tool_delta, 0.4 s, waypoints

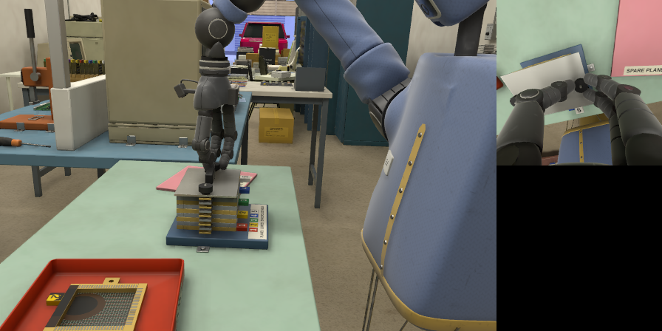R -66 257 881, -1 100 0, 37 1 93, 14, tips 0 -19 176, 15 17 177, -15 18 178. Base. Camera 379, 1 29 96, 100 -3 0

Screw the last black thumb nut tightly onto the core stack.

R503501500500499590487t500506498i500498499m500496498 B500501501
